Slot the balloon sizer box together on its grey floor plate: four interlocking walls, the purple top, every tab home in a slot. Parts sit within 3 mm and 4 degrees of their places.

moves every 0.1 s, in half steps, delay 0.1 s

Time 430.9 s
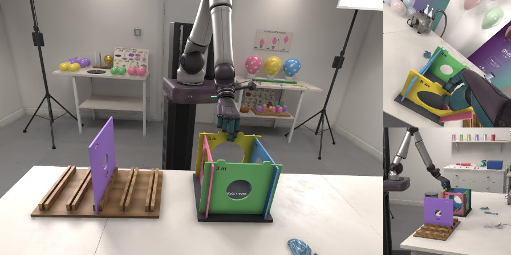C523 R543588432504599490507490401000t515538623i522552625m506552624r491540562l479538555e523460499

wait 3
Rt502517493i498491496m500493496
R499500502t500500501i500499500m500499500
Rt500498500i500502500m500502500
R499494502t500496500i500504500m500504500
R498472501t500491499i501513499m500512500r500500501l500500501
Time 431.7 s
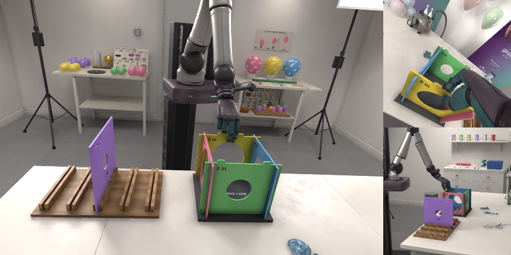C523 R543588432505599490507490401002t515536624i522553626m506553624r491540562l479538555e523460498

R490446499501500502500t501476500i500526500m500524501r500500502l500500502
R455432496500500515500t500469500i500530500m500528501
R421434494501502525500t501468501i500536500m500536501r499500502l500500502
R392452492502502536500t500474499i501526499m500530500e535490566
R380470489502502544500i501515499r500501502l500500501e558506544
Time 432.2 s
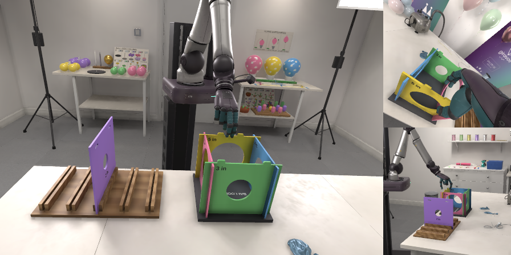C523 R537579431498600490507491401069t515504625i523588626m506586626r490540564l479538557e524456509

R377486488501504548500t500493498i501507498l500501501e579520520
R379494487500504550500i500503499e593530503
R383496488500504552500m500501500l500501501e593538489
R387500489502504552500l500500501e586544475
R389502489502504552500e577548464
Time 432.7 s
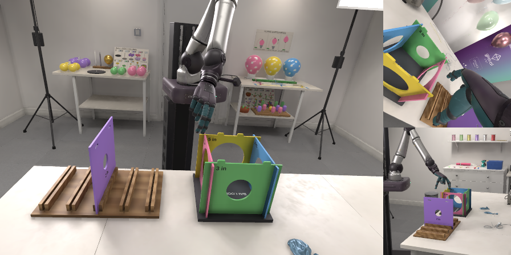C523 R511575428466594492507494400096t515488623i524606624m506606625r490541566l479539559e538460514

R391504490502504551500e567550453
R391506490500504550500
R390508492500504550500
R390514492500504550500
R390522492502504551500
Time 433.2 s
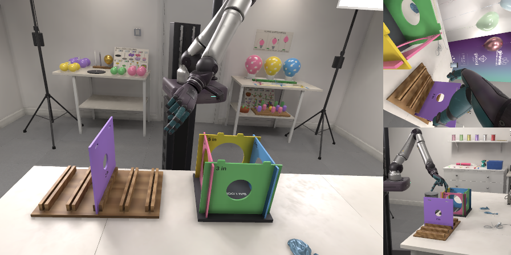C523 R487576426434575495506498400096t515488623i523606624m506606625r490541566l478539559e551469504

R388534491502504551500
R388546491502504551500
R393564490500502550500
R398582492501502548500
R416594495501502542500
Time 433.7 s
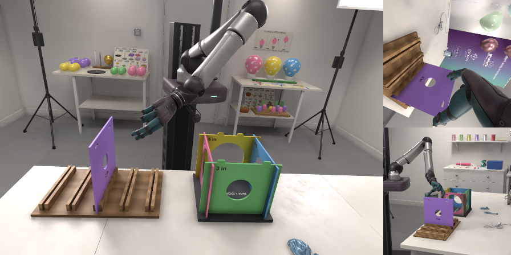C523 R464582424412547498503501400096t515488623i523606624m506606625r490541566l478539559e558490482

R436596498501502534500
R458586503500502521500
R474568505
R486542504
hold
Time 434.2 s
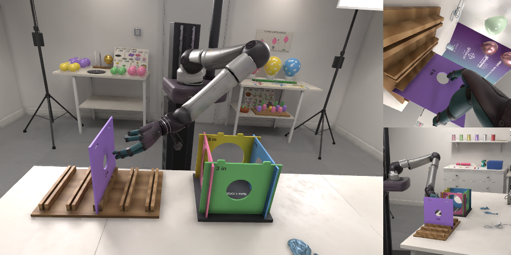C523 R451599423403526500501502400096t515488623i523606624m506606625r490541566l478539559e561521467

hold
hold
hold
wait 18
R485502502
R468506501
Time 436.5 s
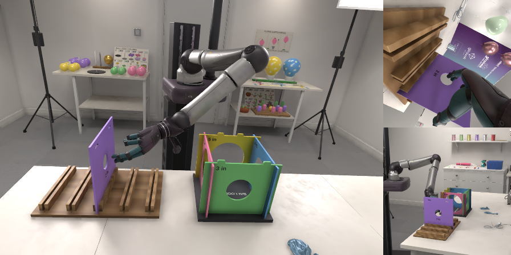C523 R450602423403526500501502400096t515488623i523606624m506606625r490541566l478539559e560524466

R454510501
R448512500
R452510501
R460508501
R475506501
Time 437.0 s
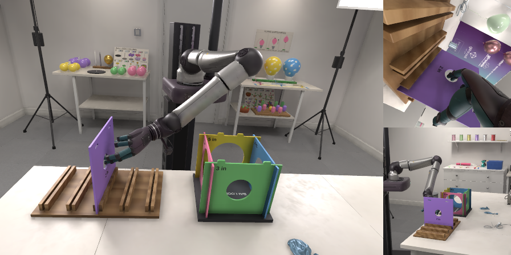C523 R441604423403526500501502400096t515488623i523606624m506606625r490541566l478539559e554526461

hold
hold
hold
hold
Rt500514502i500487502m500491500
Rt500518502i500483502m500488500
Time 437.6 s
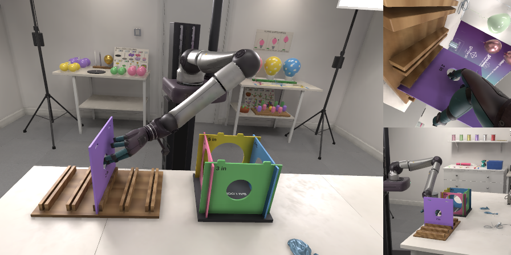C523 R439605423403526500501502400096t515488623i523606624m506606625r490541566l478539559e551527459

Rt500516501i500486501m500488500
Rt500499500i500504500m500488500
Rt500505500i500499500m500499500
Rt500519501i500488501m500495500r500500498l501501499
Rt501535498i499479501m500490499r500500497l501500497
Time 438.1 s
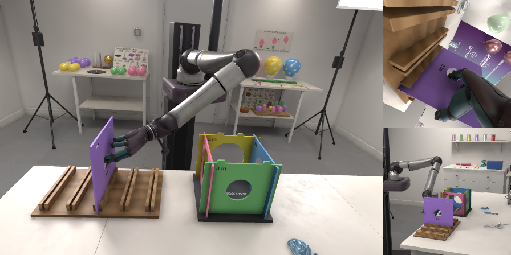C523 R439604423403526500501502400080t515499624i523597625m506591625r490541566l478539559e551527459

Rt502541495i499477500m500484498l501500497
Ri499476501m500488499r500500497l501500497
Rt502542493i500473499m499487498r499500497
Rl500500498
Rr500500497l500500498
hold
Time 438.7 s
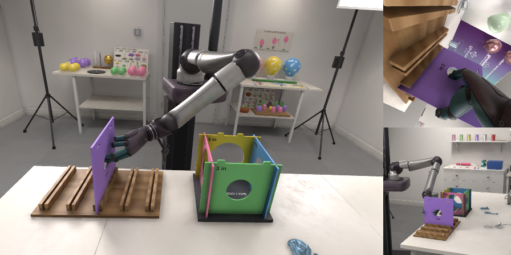C523 R439604423403526500501502400071t516503624i522594625m506585624r490540561l479539555e551528459

Rt501540493i500476500m499490499r500501497l500501498
Rt501540494l501499501
hold
Rr500500499
Rt502540494
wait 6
R499486502
R499470502
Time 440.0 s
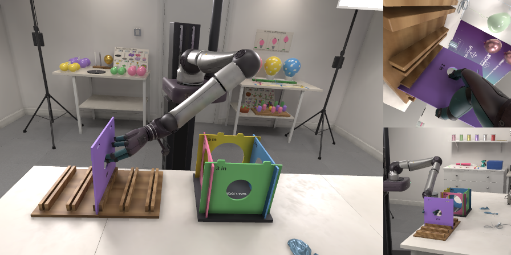C523 R439604423403526500500502400071t516503624i522594625m506584624r490541558l479538554e551528459

R499450502
R499438502
R500440500
R499452502498498499500
R499470502
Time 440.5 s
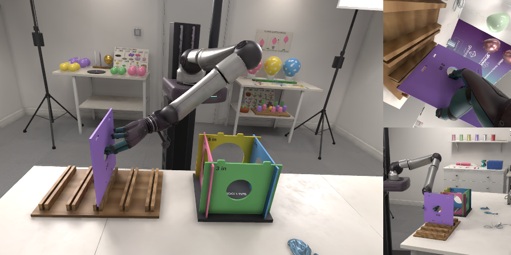C523 R439596423403526500501502400070t515504624i522593625m507585624r490541558l479538554e552519461

hold
hold
hold
hold
R513474499
R528448496501500498500e519444535
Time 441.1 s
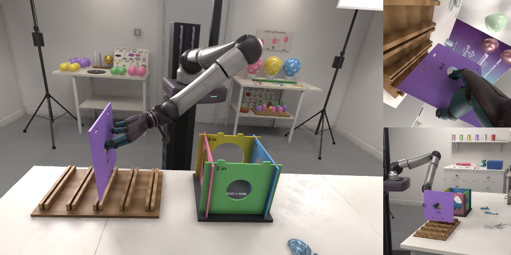C523 R439592423403526499501502400070t515503624i522593625m507585624r490541558l479538554e552516462

R546418492506494493500
R554404494515486485500
R554400494522478479500
R551402496526474474500
R549408497529472473500
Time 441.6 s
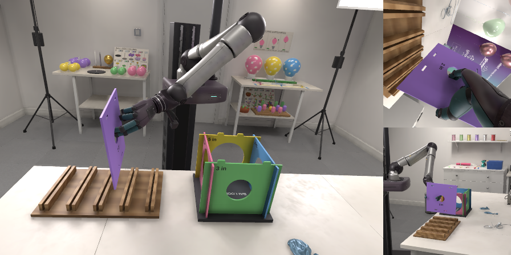C523 R448577421405532495508508401070t515503624i522593625m507585624r490541558l479538554e553494474

R547414497529472473500
R547420497529472473500
R549426495529472473500
R552432494529472473500
R554436492530472473500
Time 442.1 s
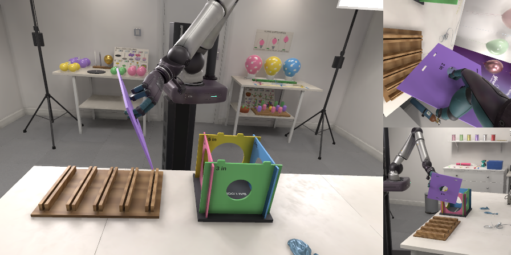C523 R458562420414550486528524407071t515503624i522593625m507585624r490541558l479538554e534463499

R557442491529472473500
R558446492529472473500
R563454491529472473500
R567462490529470473500
R572474487529470473500
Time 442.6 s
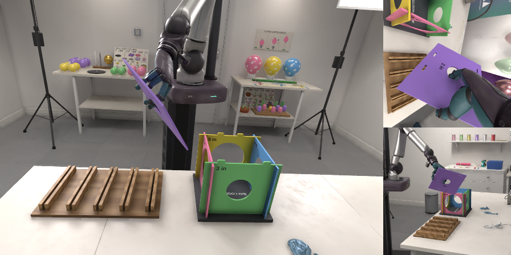C523 R470551418429568483552535422071t515503624i522593625m507585624r490541558l479538554e515453515

R574484488529470471500
R574496488529472471500
R572506487529472471500e506514448
R570516487529472471500
R569524484531472471500
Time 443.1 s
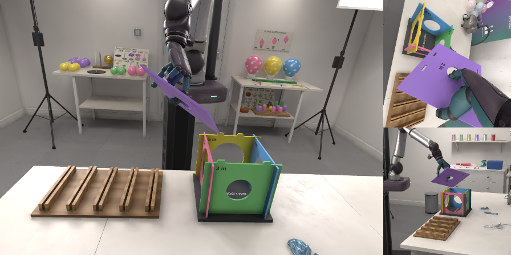C523 R487548415448585487575537445070t515504624i522593625m507585624r490541558l479538554e512454511

R566532486531472471500
R566538487530472473500
R563544489529472473500
R562550488529472473500
R560558488529472471500
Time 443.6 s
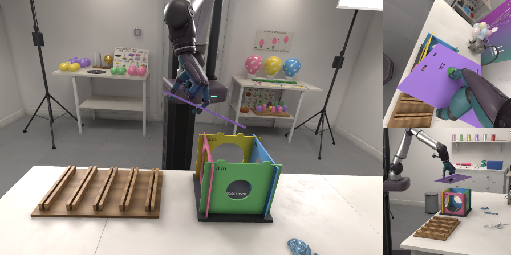C523 R502555412467594498590531470070t515504624i522593625m507585624r490541558l479538554e513460496

R560564488529472471500
R560570488529472471500
R560572488529474473500
R558574487525476476500
R553570490520480481500
